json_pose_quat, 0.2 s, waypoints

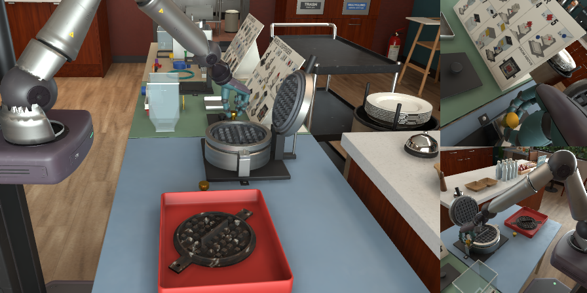R 535 359 110, -1 0 -100, 82 57 -1, 19, tips 14 31 124, 23 66 125, 5 64 124, -10 41 57, -22 41 52. Base. Camera 468 -865 581, 2 90 -44, 100 -1 2
{"arm": {"position": [0.535, 0.359, 0.110], "rotation": [0.007, -0.464, -0.886, 0.004], "gripper": 0.019, "thumb": [0.014, 0.031, 0.124], "index": [0.023, 0.066, 0.125], "middle": [0.005, 0.064, 0.124], "ring": [-0.010, 0.041, 0.057], "little": [-0.022, 0.041, 0.052]}, "base": [0.000, 0.000, 0.000]}

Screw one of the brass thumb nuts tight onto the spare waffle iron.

{"arm": {"position": [0.535, 0.360, 0.109], "rotation": [0.001, -0.628, -0.778, 0.005], "gripper": 0.005, "thumb": [0.017, 0.050, 0.118], "index": [0.023, 0.057, 0.123], "middle": [0.005, 0.057, 0.122], "little": [-0.022, 0.042, 0.051]}}
